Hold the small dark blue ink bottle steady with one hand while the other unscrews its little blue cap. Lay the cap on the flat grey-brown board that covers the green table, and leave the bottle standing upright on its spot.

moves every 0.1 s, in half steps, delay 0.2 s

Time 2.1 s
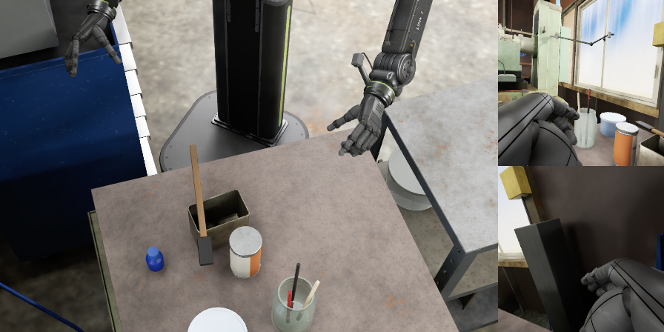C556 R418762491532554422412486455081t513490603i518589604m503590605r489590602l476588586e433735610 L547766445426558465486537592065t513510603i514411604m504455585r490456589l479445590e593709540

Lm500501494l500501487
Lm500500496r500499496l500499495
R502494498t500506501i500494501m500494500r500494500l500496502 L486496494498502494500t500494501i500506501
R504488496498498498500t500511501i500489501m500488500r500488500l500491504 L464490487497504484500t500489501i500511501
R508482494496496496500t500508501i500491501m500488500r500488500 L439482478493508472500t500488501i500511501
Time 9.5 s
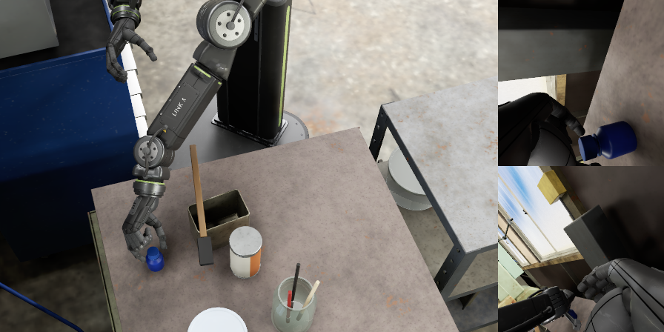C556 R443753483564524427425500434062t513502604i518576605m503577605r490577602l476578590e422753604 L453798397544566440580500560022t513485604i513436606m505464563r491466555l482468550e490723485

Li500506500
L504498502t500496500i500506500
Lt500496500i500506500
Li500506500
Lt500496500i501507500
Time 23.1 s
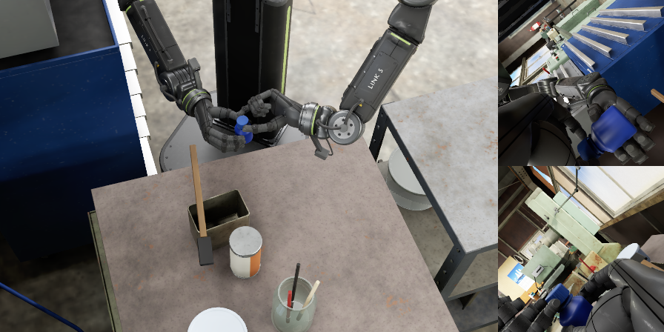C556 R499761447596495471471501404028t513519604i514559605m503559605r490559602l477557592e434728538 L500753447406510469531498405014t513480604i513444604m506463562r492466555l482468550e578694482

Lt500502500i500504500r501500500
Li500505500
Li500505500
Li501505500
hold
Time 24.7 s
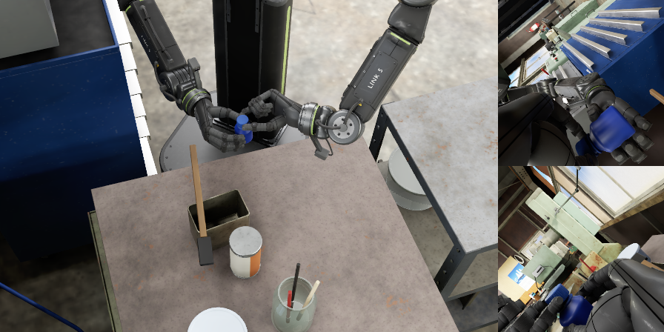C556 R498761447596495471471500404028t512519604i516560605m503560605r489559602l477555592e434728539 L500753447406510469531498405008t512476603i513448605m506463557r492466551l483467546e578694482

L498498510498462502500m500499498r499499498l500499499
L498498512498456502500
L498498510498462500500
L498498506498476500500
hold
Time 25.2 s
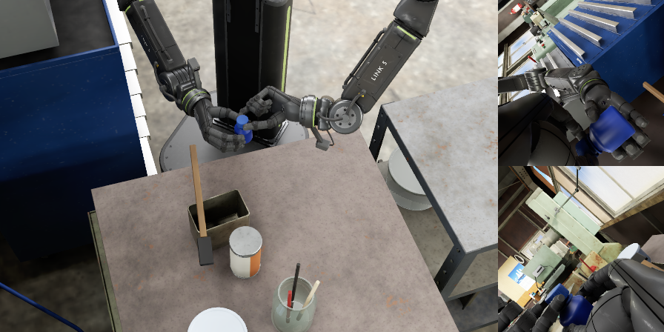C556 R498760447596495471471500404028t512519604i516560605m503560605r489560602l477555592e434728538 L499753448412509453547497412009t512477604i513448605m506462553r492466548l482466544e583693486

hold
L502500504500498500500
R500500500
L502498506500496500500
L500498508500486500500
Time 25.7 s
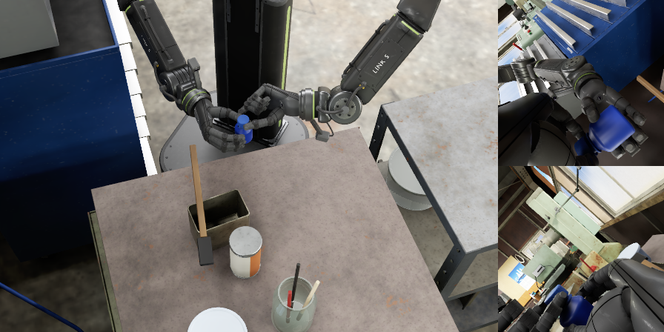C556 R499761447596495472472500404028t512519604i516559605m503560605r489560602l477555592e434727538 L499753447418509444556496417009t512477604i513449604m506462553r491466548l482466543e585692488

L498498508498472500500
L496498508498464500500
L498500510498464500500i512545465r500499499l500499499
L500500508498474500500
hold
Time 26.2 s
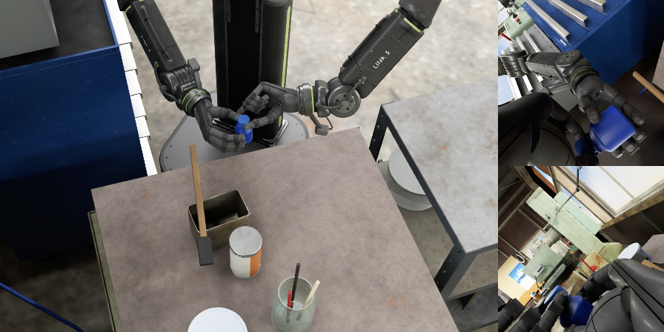C556 R499761447596495472472500404028t511519604i517559605m503560606r489560602l477555592e434727538 L499753447425508434565495425008t513477604i513449604m506462553r491466548l482466543e587692490

Rt512548472i500475489m501483493 Lt507461475i512545464r500499500
Lt506465477i512545463
Rt516549472i500477490
Ri499479492 L502500508t505470480i510539469
Rt521549472i497481492 L502500502i509533474
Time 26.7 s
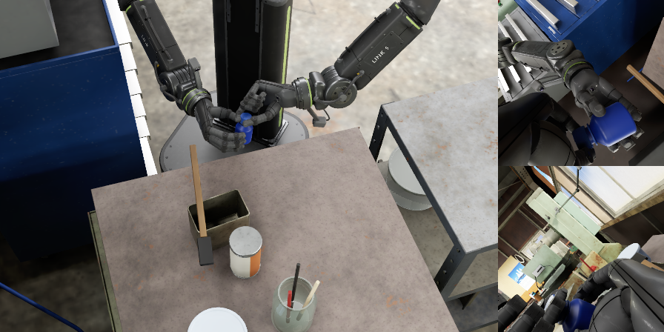C556 R499761447596496471471500404027t501518603i518555604m505559605r489561602l477555592e435728539 L499753447433508426574494432000t515466600i514455602m506462553r492464547l482465542e588693492

Rt522549471
Lt506469479i509533473
Rt523549470i499479491m499483493
Li509534471
Rt523550469
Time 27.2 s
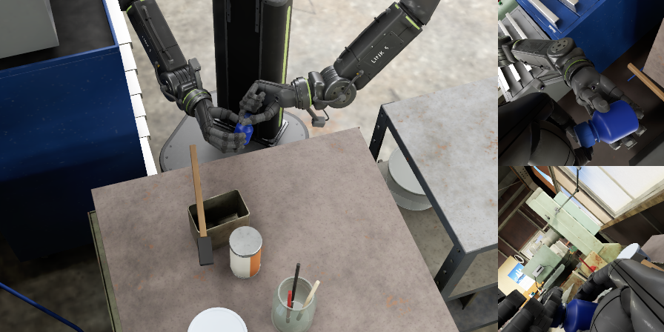C556 R499761447596496471471500404027t501518603i517555605m505559605r488561602l477555592e435727538 L499752447433508426574495432000t514465600i515460601m506462553r492464547l482465542e588693492

Rt521545476i499480492m500486495r501494498 Lt508487494i503513491
Rt512532485i498475492m500493498r500498500 Lt502516507i496476514m500500501r500501501l500501501
Rt500519494i499475494m500499500r500500501 Lt501519509i495470519m500501502
Rt493510498i500479496m500504502r500501501 Lt500519507i496472516m500501501
Rt491510498 Lt500512503i498479510m500501501r500500501
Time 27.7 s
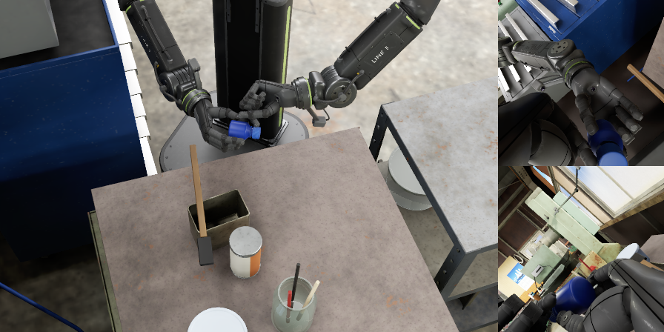C556 R498761447596496471471501404019t525527602i517567606m503551603r490552600l477555592e435727538 L499753447433508426574494432000t510451593i520482588m506461553r492464547l482465543e588692492

Rt493513496i501477495m500501500r500500501 Lt499518504i499473509m500501504r500500503l500500501
Rt496516495i500472493m501497499r500499500 Lt503521505i498469508m500500505r500501503l501501504
Rt499518494i499471492m501493497l500497499 Lt504518504i498467506m500500505
Rt500517495i498475493m501495498r500499500 Lt503510502i498481501m500500505r500502503
Ri498478494m500498499 Li499495500
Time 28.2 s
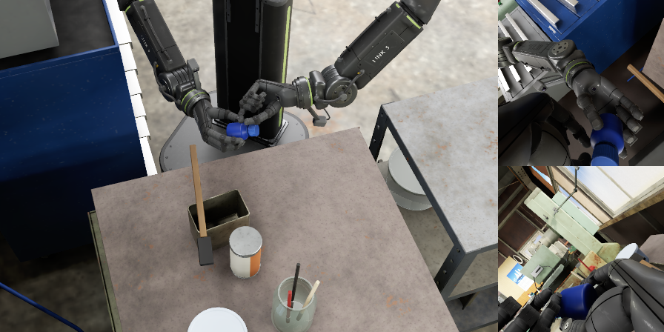C556 R498761447596495471471501404024t517523604i519565606m502556605r490553601l477555592e435727538 L499753447433508426574495433006t508475601i515449604m506463557r492465550l482466545e588692492

Rt500520494i499479494 Lt501502501i499503500r500500502l500500501
Rt500517495i499482495m500501500 Ll500500501
Lr500500501l500500501
Lt501499500i499502499r500500502l500500501
Rt500516495m501499500 Lt501499500l500500501
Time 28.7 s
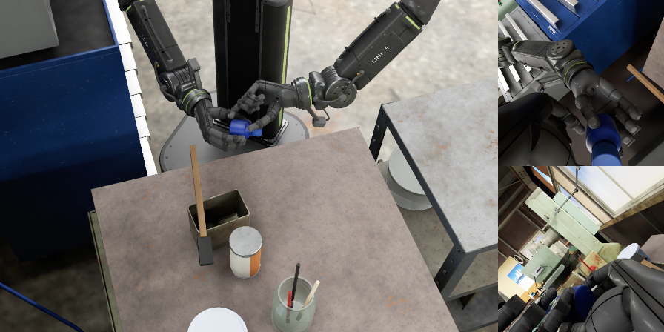C556 R499761447596496471471501404025t515521605i518562606m502554604r490552601l477552591e435727538 L499753447433508426574495432024t511486604i513435606m506463562r492467553l482467548e588693492

Ll500500501
L502498504t501503500i500496500r500499501l500500501
L506488512506498504500t500504500
L511478520514498508500
L513474520524496513500
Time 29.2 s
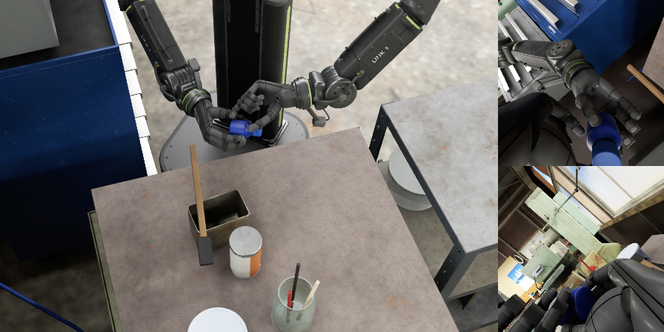C556 R498761447596496471471501404026t513520604i518561606m503555605r490552601l477552591e435727538 L499753447433508426574495432023t512485604i512436605m506463562r492467555l482467549e588692492

L511478516531494517500
L510482510537492521500
L510486508539490521500
L510486506539490521500
L512488506539490521500
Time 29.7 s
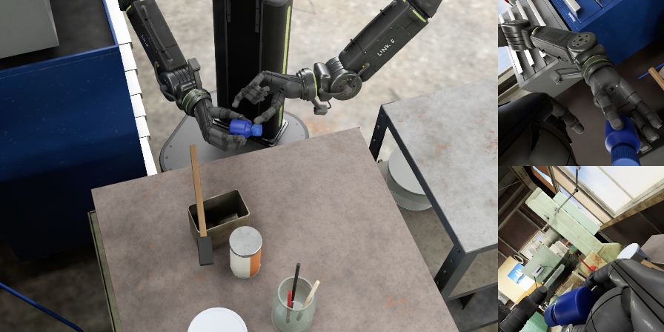C556 R499761447596496471471501404026t513520604i518561606m503555605r490552601l477552591e435727538 L501749450434514426575510435028t512489604i513433605m506463562r492466556l482467550e591689494

L512488506539490523500
L514490506539490523500
L516492505539492521500
L516494505539492521500
L516496503539492521500
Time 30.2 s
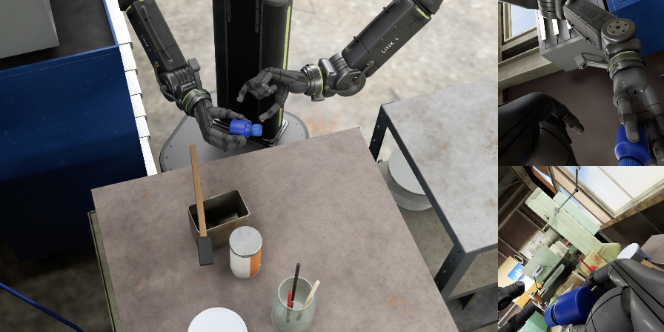C556 R499761447596496471471501404026t513520604i518561606m503555605r490552601l477552591e435727538 L504747451437527427575543450028t512489604i513433605m506463562r492466556l482467550e592688495

L516496503539490521500
L516498501539490521500
L516500501539490521500
L516502499539490523500
L516504499539490523500
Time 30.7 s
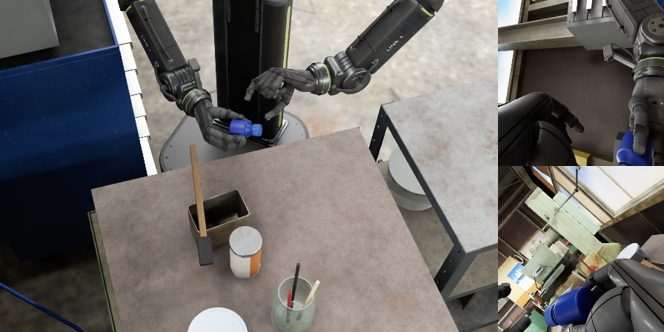C556 R498761447596496471471501404026t513520604i518561606m503555605r490552601l477552591e435727538 L507746452436538433569566472028t512489604i513433605m506463562r492466556l482467550e593687495

L514506498539490521500
Rt501517496i499483496m501500501 L514506496539490521500
L512508496539490521500
L512508494539490521500
L510510494539492521500
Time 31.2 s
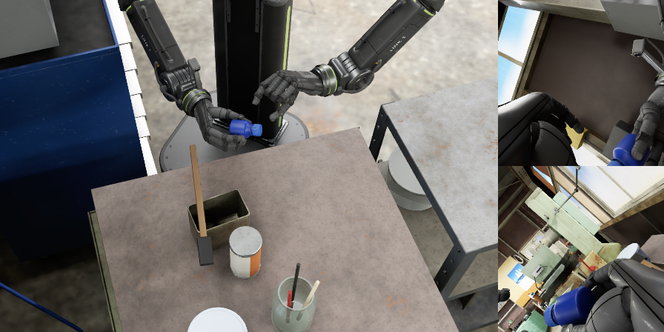C556 R498761447596496471471501404026t513520604i518561606m503555605r490552601l477552591e435727538 L510748451434546441558581499028t512489604i513433605m506463562r492466556l482467550e593687496

Rm500498499 L508510492541492521500
L504512492541490521500
L502512492539490521500
L500512494535490519500
L498510494533492517500
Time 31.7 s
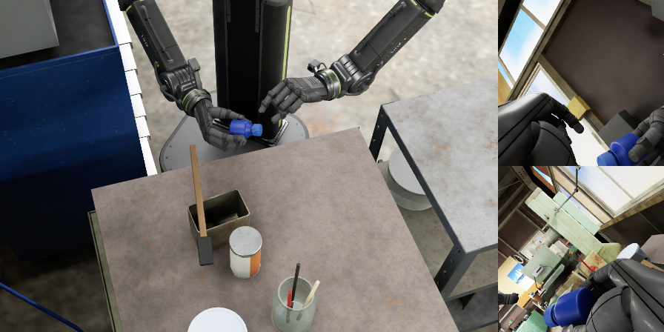C556 R499761447596496471471501404026t512520605i518561606m503555606r490552601l477552591e435727538 L512750449430552451544586528028t512489604i513433605m506463562r492466556l482467550e593688496

L490516490524494513500
L483520485516496509500
L484518487
hold
hold
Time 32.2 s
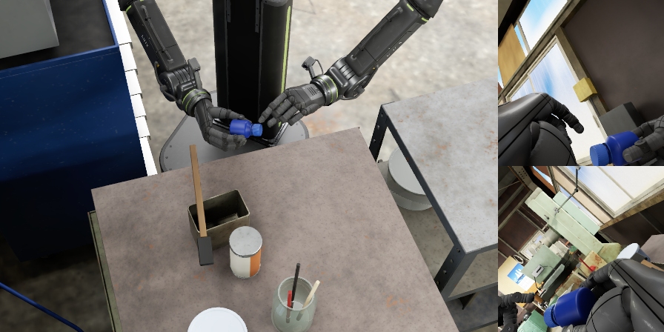C556 R499761447596496471471501404026t512519605i518561606m503555605r490552601l477552591e435727538 L511753447426553459532582548028t512489604i513433605m506463562r492466556l482467550e591692496

hold
hold
L494504500t500498500i500502500
L488508496t501493500i501507500m500500499r500500499l500500499e488512492
L484510495t500495500i500505500m499500500l501500500
L488508496t500495500i500504500
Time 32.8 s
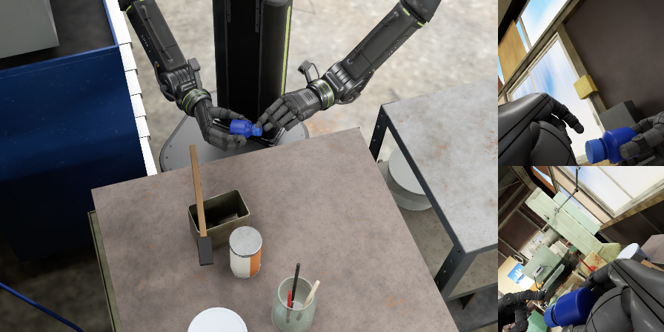C556 R499761447596496471471501404026t512519605i518561606m503555605r490552601l477552591e435727538 L509755446426553459531581549027t512488604i513434605m506463562r492466556l482467550e590694496

Rt503518496 Lt500490499i500509499m500500499r500500498l500500499
L498500500t500499500i500502500m500500501r500500501l500500501
Lt500502500i500498500r500500501
Lt500501501i500500501
Lt500497500i500503500
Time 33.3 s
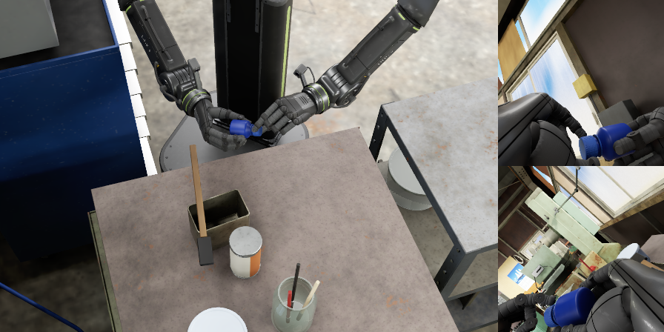C556 R499761447596496471471501404026t513520605i518561606m503555605r490552601l477552591e435727538 L507757445426553459531581550014t513480604i513442605m505463562r492466555l482467549e588696495

L500500502t500496500
Lt500495500i500505500
Lt500496500i500504500
Lt500496500i500504500
Lt500496499i500505499m500500499r500500499l500500499
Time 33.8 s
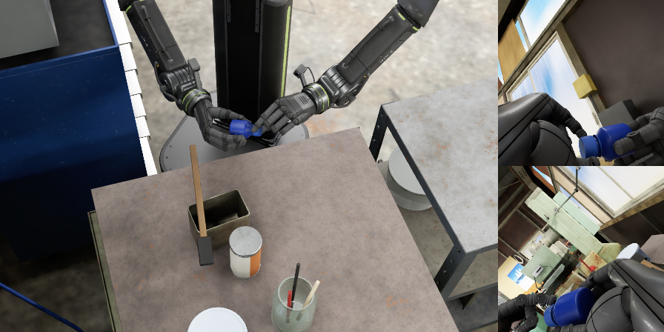C556 R498761447596496471471501404026t513520605i518561606m503555605r490552601l477552591e435727538 L507757445426553459531581549012t513478604i513444605m505463562r492466556l482467550e588696495

Lt501489497i501511497m500500497r500500497l500500498
Lt501484495i502516494
Lm500500497l501500498
Lt501483495i503517494m500500497r500500498l501500498
Li503516495r500500498
Lm500500497r500500498l500500498
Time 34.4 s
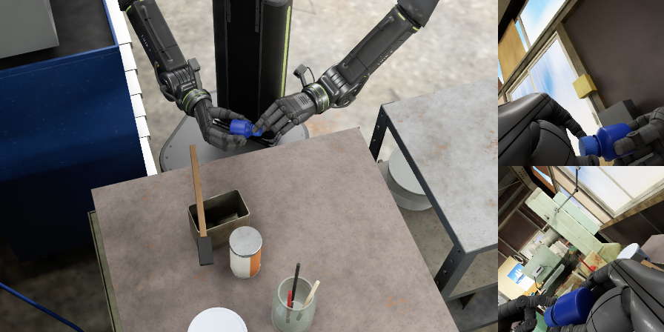C556 R499761447596496471471501404026t513519605i518561606m503555605r490552601l477552591e435727538 L507757445426553459531581550009t513476604i513446605m505463559r492466553l483467548e588696495

Lr500500498l500500498
hold
L500498502508498498500m500500498r500500498l500500498
L500496500522496495500
L500496500534492491500
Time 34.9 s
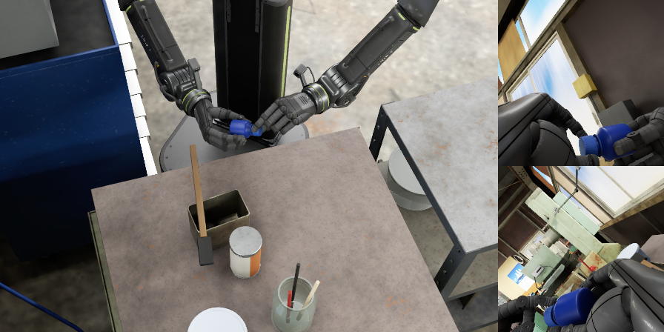C556 R498761447596496471471501404026t512520605i518561606m503555605r490552601l477552591e435727538 L507757445426553459531581550009t513476604i514445605m505463556r492466550l482467545e588696495

L498496500540492489500m500499498r500499498l500499499
L498496500540492489500
Rt502519494i499483495r500499500 L498496500538492489500
Rt502522494i499481495 L500496500530494491500
Rt501524492i500480494 L500498502t504483495r499499499l500499499
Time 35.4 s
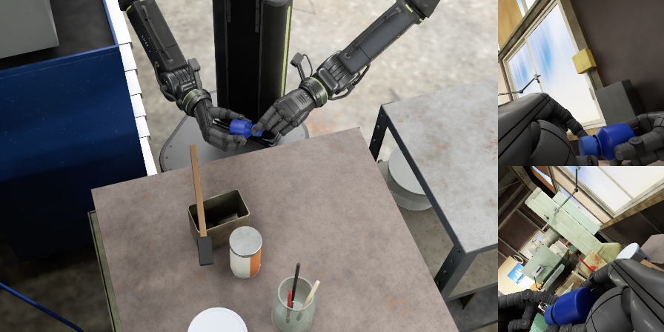C556 R499761447596496471471501404026t514519605i518561606m503555605r490552601l477552591e435727538 L507756445431567471532564570009t511476604i514446605m505462553r492466548l482466544e591690495

Rt500525492i500479494m501498500r500499500
Rr500499500
hold
hold
Rt499513497i499489498m500499500
Rt500501500i500500501m499500500
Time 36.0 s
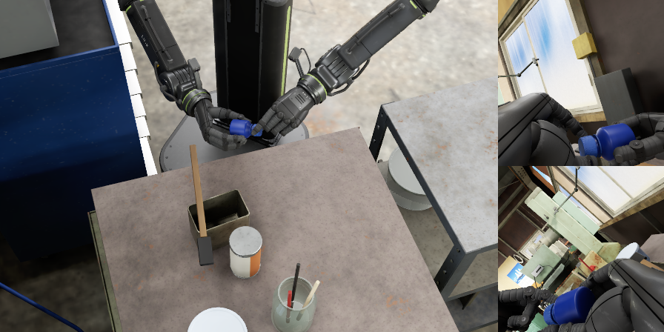C556 R499761447596496471471501404026t515520605i518561606m504555606r490550601l477552591e435727538 L507756445434571476532556577009t511476604i514446605m505462553r491465547l482465543e592687494

Rt500499500i500501500m500501500r500501500l500501500
Rt500498500i501501500m500502500r500503500l500502500 Lt505483495r500499500
Rt499499500i500502499m501503500r500504500l500503500
Rt499499500i500503500m501503500r500504500l500504500
Rt498494499i500507499m501511499r500512501l500512500
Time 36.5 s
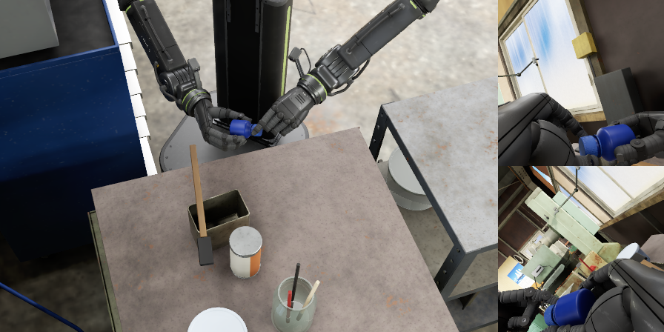C556 R498761447596495471471501404031t516516605i518563606m503557606r490552601l477553591e434727538 L507756445434571476533555577009t513476605i514446605m505462553r491464547l482465543e592687494

Rt498489499i500511499m500514499r500516501l499518501
Rt498489499i500510499m499514499r500514501l499518500
Ri500505500m499508500r500511500l500511499
Rt499497500
Ri500499500l501501500
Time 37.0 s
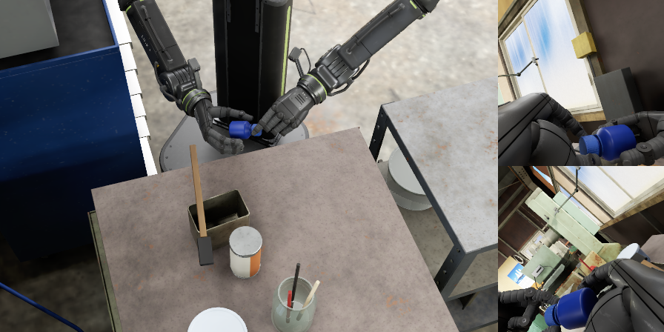C556 R498761447596496471471501404054t514506604i518574605m503572605r490569603l476574592e435727538 L507756445434572477533555577009t514476605i514446605m505462553r491464547l482465543e592687494

Rr500502500l501499500
Rl500499500
Rl500501500
Rl500500501
hold
Rl500499500
Rt500498500i500503500m500503500r500503500l500503499
R492500506t500494500i500507500m500507500r500507500l500507497 L500498502
R482500509t500494500l500506498 Lt501483494
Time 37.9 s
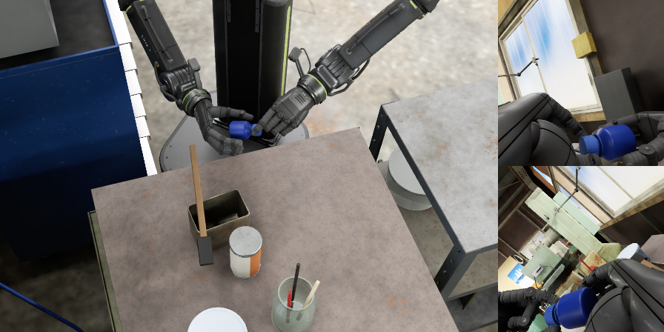C556 R498761447596496471471501404057t513504604i518574605m503574605r489574602l477574592e435727538 L507756445434572477533555577009t514476605i514446605m505462553r491464547l482465543e592687494

R472502511e466502505
R466500513e460500505 L500498502
R464502513 L500496502494506496500
R466500513 L502496502486512490500
R474500511 L502496502479518483500
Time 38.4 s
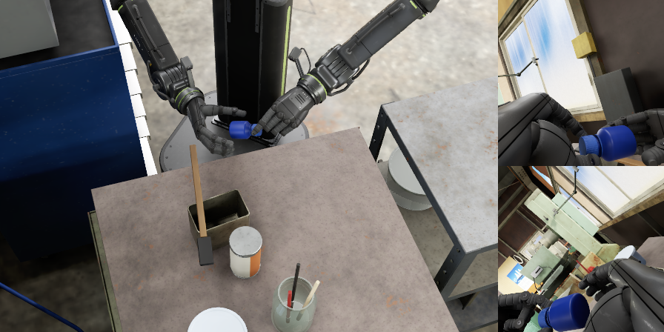C556 R494761448596496471471501404070t513498604i518581605m503581605r489581603l477581589e430728539 L507756445434572477533555577009t513476604i514446605m505462553r491464547l482465543e592687494

R482500507 L504496502475522479500
L504494500473524477500
L504494500473526475500
L502494500473526475500
L502496502473526475500
